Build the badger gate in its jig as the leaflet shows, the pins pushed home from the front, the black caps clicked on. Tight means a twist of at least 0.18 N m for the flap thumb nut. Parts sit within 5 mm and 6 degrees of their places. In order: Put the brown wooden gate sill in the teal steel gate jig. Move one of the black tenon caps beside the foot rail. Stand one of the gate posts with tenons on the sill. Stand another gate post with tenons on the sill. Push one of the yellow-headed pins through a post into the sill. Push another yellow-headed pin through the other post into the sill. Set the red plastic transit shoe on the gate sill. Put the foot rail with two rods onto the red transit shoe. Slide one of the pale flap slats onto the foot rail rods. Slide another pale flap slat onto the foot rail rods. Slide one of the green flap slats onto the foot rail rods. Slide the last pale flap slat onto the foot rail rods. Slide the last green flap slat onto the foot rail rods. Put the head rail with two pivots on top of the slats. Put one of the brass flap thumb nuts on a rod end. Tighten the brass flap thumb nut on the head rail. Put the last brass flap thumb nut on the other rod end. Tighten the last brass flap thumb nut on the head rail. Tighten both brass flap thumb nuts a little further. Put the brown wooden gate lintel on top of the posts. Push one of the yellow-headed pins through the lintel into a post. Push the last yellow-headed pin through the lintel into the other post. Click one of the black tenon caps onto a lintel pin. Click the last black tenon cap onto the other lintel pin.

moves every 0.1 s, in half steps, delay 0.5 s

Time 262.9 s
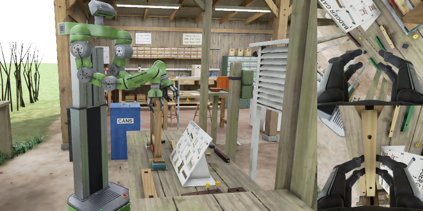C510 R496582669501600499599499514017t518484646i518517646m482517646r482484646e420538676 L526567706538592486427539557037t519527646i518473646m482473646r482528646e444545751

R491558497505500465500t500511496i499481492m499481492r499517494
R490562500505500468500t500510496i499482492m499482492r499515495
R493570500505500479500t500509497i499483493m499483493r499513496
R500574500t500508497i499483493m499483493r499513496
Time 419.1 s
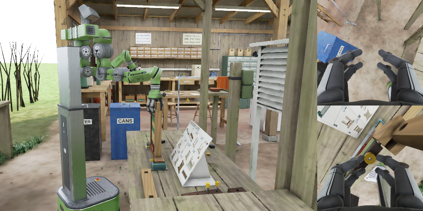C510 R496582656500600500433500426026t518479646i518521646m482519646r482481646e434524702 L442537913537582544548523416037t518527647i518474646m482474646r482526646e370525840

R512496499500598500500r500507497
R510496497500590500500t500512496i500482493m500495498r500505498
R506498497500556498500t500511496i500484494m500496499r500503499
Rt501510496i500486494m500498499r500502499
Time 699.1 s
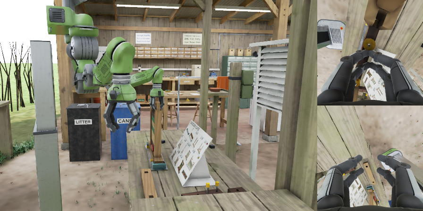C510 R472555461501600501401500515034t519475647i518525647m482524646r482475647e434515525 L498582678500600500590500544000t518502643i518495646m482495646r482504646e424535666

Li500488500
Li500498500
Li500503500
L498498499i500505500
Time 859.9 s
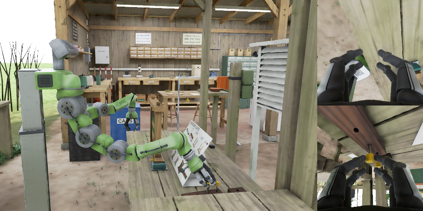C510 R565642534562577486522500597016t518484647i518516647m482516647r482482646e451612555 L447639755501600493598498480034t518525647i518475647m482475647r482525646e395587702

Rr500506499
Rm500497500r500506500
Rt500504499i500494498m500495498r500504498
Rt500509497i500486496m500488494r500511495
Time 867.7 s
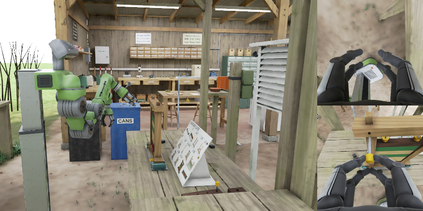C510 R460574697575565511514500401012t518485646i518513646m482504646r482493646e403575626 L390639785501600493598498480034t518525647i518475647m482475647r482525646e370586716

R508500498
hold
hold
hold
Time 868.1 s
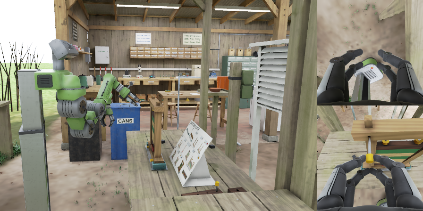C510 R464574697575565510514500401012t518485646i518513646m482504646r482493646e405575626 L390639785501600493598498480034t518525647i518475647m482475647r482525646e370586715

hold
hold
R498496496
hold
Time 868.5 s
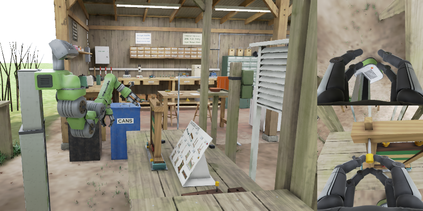C510 R466574697575565510514500401012t518485646i518513646m482504646r482493646e406574627 L390639785501600493598498480034t518525647i518475647m482475647r482525646e370586715

hold
R498498496498500500500
hold
Rt500517492i500476488m500477486r500523487
R504498498t500526486i500465479m500466476r500534477
R512496500500502502500t500529483i500461474m500462471r500538472
R522496501i500460474
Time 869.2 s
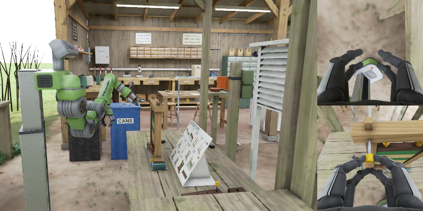C510 R466574697575565511514500401012t518485646i518513646m482504646r482493646e406574627 L390639785501600493598498480034t518525647i518475647m482475647r482525646e370586715

R530498501t500528484
R534498501
R534500503
R530498501
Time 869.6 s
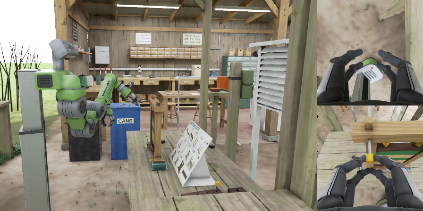C510 R466574697575565510514499401011t518486646i518513646m482504646r482494646e406574627 L390639785501600493598498480034t518525647i518475647m482475647r482525646e370586715

R524498501502500500500
R518496498
R512498498
hold
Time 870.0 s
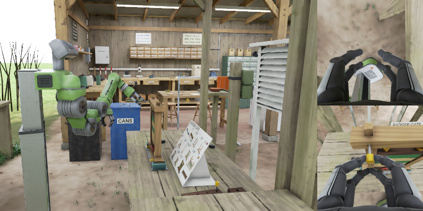C510 R472574698575566509513499401011t518487645i518513646m482503646r482494646e409572628 L390639785501600493598498480034t518525647i518475647m482475647r482525646e370586715

hold
hold
Rt500515494i500477490m500479488r500521489
Rt499500500i500499500m500499500r500501500
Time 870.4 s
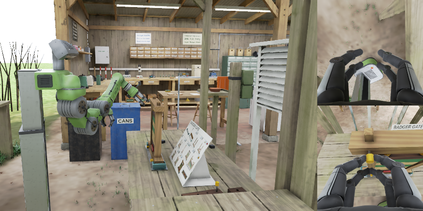C510 R478574699575566509513499401011t518487646i518513646m482503646r482494646e412571629 L390639785501600493598498480034t518525647i518475647m482475647r482525646e370586715

R500498496t500499500i500501500m500501500r500499500
Rt500499500i500501500m500501500r500499500
Rt501499499i500502499m500501499r500499499
Rt500498499i500502499m500502499r500498499
Rt500491500i500509500m500512500r500488500
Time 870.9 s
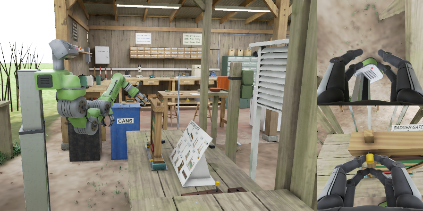C510 R479574699575566509513500401011t518486646i518514646m482503646r482494646e413571629 L390639785501600493598498480034t518525647i518475647m482475647r482525646e370586715

Rt500489500i500512500m500517500r500486500
Rt500493501i500512501m500515501r500488501
Rt501500500i500509500
R496498496i500506500
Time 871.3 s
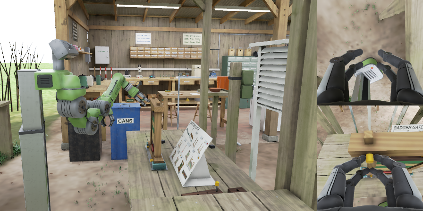C510 R479574699575566509513500401016t518483646i518515646m482506646r482491646e413571629 L390639785501600493598498480034t518525647i518475647m482475647r482525646e370586715

R490498496t500502500
R484498496i500498501
R476498493500502500500i500494501
R476500493500502502500
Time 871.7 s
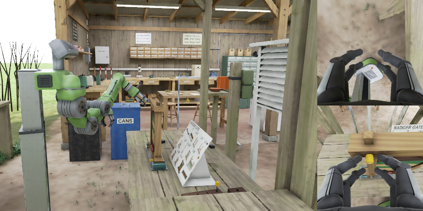C510 R479574699575566509513500401036t518473646i518525646m482520646r482479646e413571629 L390639785501600493598498480034t518525647i518475647m482475647r482525646e370586715

R480500495i500496500
R488498496
R494498496
hold
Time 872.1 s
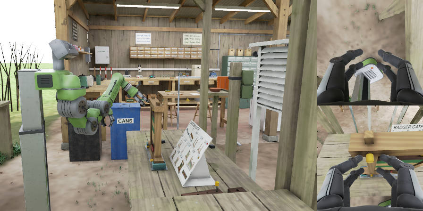C510 R477573699575566509513500401039t518476646i518530646m482524647r482477647e412572629 L390639785501600493598498480034t518525647i518475647m482475647r482525646e370586715

hold
Rt500502500i500496500m500497500r500503500
Rt500504500i500494500m500495500r500505500
Rt500504500i500494500m500495500r500505500
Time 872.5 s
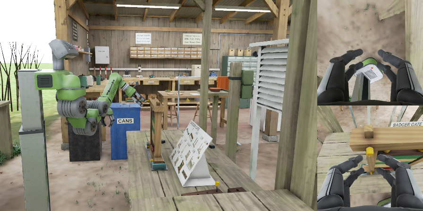C510 R473574699574566509512500401033t518476646i518525647m482524647r482477647e410572629 L390639785501600493598498480034t518525647i518475647m482475647r482525646e370586715

Rt500504500i500494500m500495500r500505500
Rt500504500i500494500m500495500r500505500
Rt500504500i500494500m500495500r500505500
Rt500504501i500494500m500495500r500506500
Rt500504501i500494500m500495500r500506500
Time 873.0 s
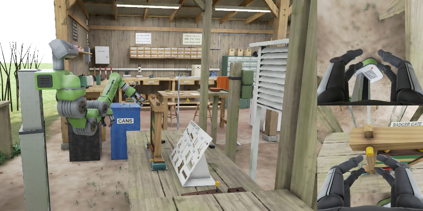C510 R473574699574566509512500401028t518478646i518522647m482521647r482479647e410572629 L390639785501600493598498480034t518525647i518475647m482475647r482525646e370586715

Rt500505500i500494500m500495500r500506500
Rt500506500i500494500m500494500r500506500
Rt500506500i500494500m500494500r500506500
Rt500506500i500498500m500494500
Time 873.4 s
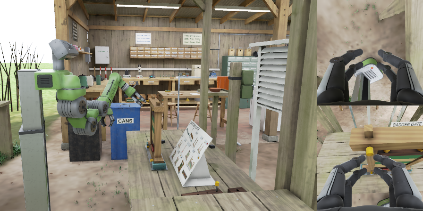C510 R473574699574566509512500401016t518483646i518515647m482515647r482485647e410572629 L390639785501600493598498480034t518525647i518475647m482475647r482525646e370586715

R500498498t500502499i500495498m500497499r500503499
R506498498t500506496i500489494m500492495r500509495
R510498498t500510495i500482491m500486492r500515492
R512498498t500513493i500479489m500483490r500518490
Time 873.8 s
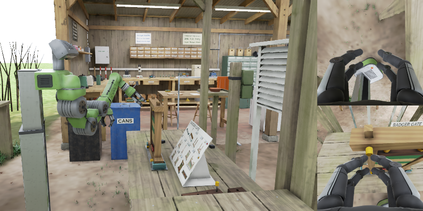C510 R473574699574566509512500401004t518489647i518508647m482510647r482492647e410572629 L390639785501600493598498480034t518525647i518475647m482475647r482525646e370586715

R512500498m500483491
R510500498m500483491
R508498498
Rt500513494i500479489m500482491r500518491
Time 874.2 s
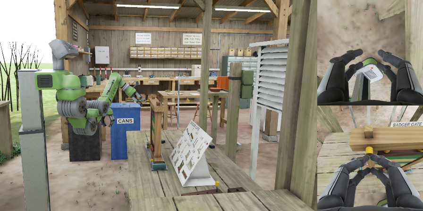C510 R474574699574566509512500401000t518491647i518508648m482507647r482494647e410571629 L390639785501600493598498480034t518525647i518475647m482475647r482525646e370586715

Ri500478488r500518490
hold
hold
R494498496
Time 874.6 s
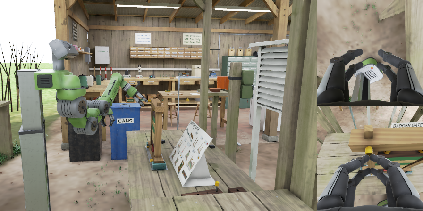C510 R476574699574566509512500401000t518492646i518507648m482506646r482495646e411571629 L390639785501600493598498480034t518525647i518475647m482475647r482525646e370586715

R488498496
R478498493
R472498493
R472498493
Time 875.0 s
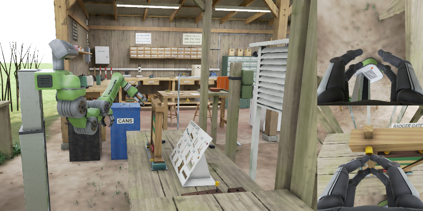C510 R477574699574566509512500401000t518492646i518507648m482506646r482495646e412571629 L390639785501600493598498480034t518525647i518475647m482475647r482525646e370586715

R480496493
R488496496
hold
hold
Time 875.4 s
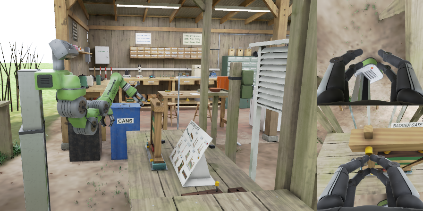C510 R474574699574566509512500401000t518492647i518507647m482506646r482495646e410571629 L390639785501600493598498480034t518525647i518475647m482475647r482525646e370586715

Rt501512494m500481490r500519490
hold
hold
R500500496
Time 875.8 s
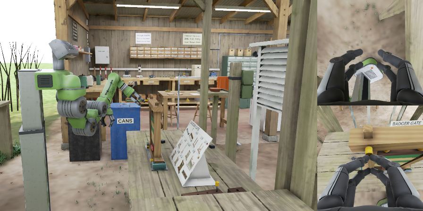C510 R471574698574567509512500401000t518494646i518505647m482506646r482495646e408572628 L390639785501600493598498480034t518525647i518475647m482475647r482525646e370586715

R500500496
R500500496t500508496i500485492m500485493r500515493
Rt500501499i500495497m500496498r500504498
Rt500500499i500496498m500497498r500503498
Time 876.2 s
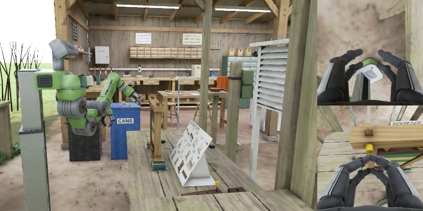C510 R470573698574566509512500401000t518494646i518505646m482506646r482495646e408572628 L390639785501600493598498480034t518525647i518475647m482475647r482525646e370586715

Ri500497498m500497498r500503498
hold
hold
hold
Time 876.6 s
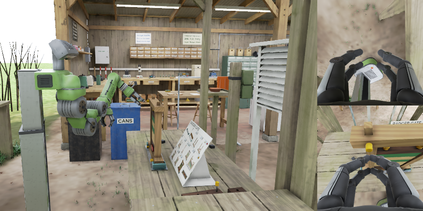C510 R470574698574566509512500401000t518494646i518505646m482506646r482495646e408572628 L390639785501600493598498480034t518525647i518475647m482475647r482525646e370586715

Rm500497499
R506498498
R512498500502502500500
R516500500
R518500500
R518498500
R516498500
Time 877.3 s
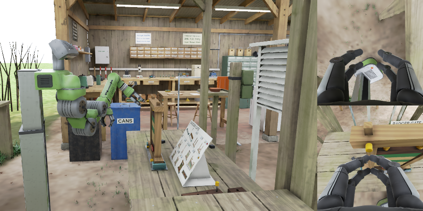C510 R471574698574566509512500401000t518492645i518505646m482507646r482494646e408572628 L390639785501600493598498480034t518525647i518475647m482475647r482525646e370586715

R514498498
R510498498
R506500498
R502500496
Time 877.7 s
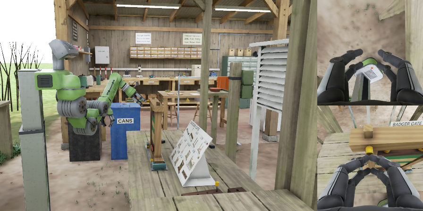C510 R474574699574566508511500401000t518492645i518505646m482507646r482494646e410571629 L390639785501600493598498480034t518525647i518475647m482475647r482525646e370586715

hold
hold
hold
R494498496
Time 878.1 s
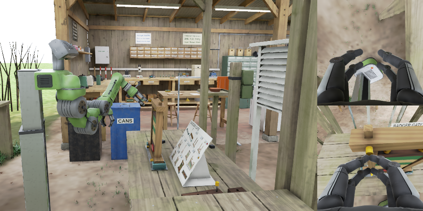C510 R477574700574566508511500401000t518492645i518505646m482507646r482494646e412571630 L390639785501600493598498480034t518525647i518475647m482475647r482525646e370586715

R484498496
R474498493
R468498491
R472500493
R480498495
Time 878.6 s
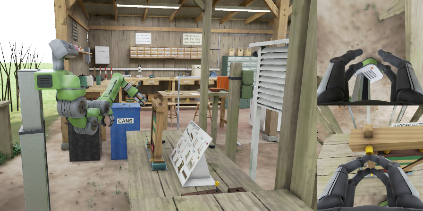C510 R477574699574566508511500401000t518492646i518505646m482507646r482494646e412571630 L390639785501600493598498480034t518525647i518475647m482475647r482525646e370586715

R488498496
hold
hold
hold
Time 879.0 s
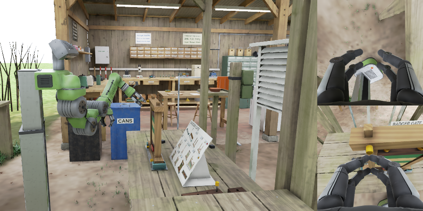C510 R472574699574566509511501401000t518492645i518505646m482507646r482494646e409572629 L390639785501600493598498480034t518525647i518475647m482475647r482525646e370586715

hold
hold
Rr500503499
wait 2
Rr500503498
hold
R502498498
R510498498
R516498498
R520500499t500501501i500501501m500499501r500500501
R518498498500500500500
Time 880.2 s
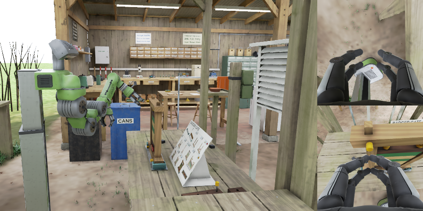C510 R470574699574566509511500401000t518492645i518505646m482507646r482494646e408572629 L390639785501600493598498480034t518525647i518475647m482475647r482525646e370586715

R516498500
R514498500t500501499i500497498m500498498r500502498
R514498498t500506497i500489495m500490495r500510495
R514498498t500511494i500482491m500483491r500517491
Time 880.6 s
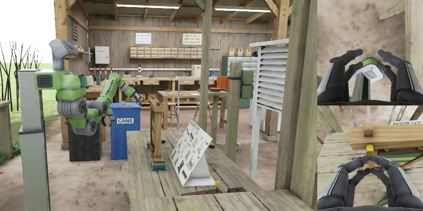C510 R472574699574566508511500401000t518492646i518505646m482507646r482494646e409572629 L390639785501600493598498480034t518525647i518475647m482475647r482525646e370586715

R510500498t500505497i500491496m500492496r500508496
Rt500501499i500497499m500497499r500503499
R502498496m500498499r500502499
R500498496
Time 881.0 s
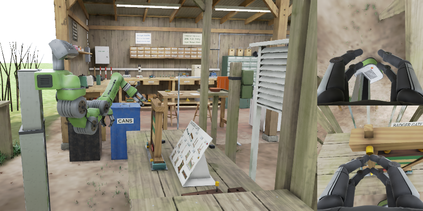C510 R476574700574567508511500401000t518492646i518506646m482507646r482493646e411571630 L390639785501600493598498480034t518525647i518475647m482475647r482525646e370586715

Rt500502499i500498499
hold
hold
R492498496
R482498494
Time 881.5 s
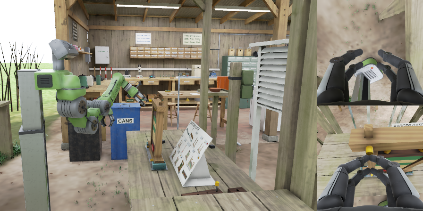C510 R478574700574566508511500401000t518492646i518504646m482506646r482494646e412571630 L390639785501600493598498480034t518525647i518475647m482475647r482525646e370586715

R472498493
R468498493
R470498493i500497499
R476500493
hold
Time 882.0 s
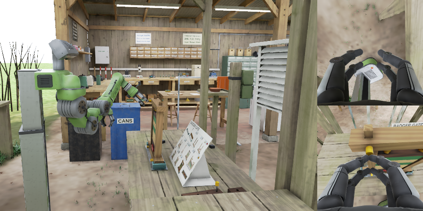C510 R477574699574566508511500401000t518491646i518505646m482507646r482493646e412571630 L390639785501600493598498480034t518525647i518475647m482475647r482525646e370586715

hold
R498498498
hold
hold
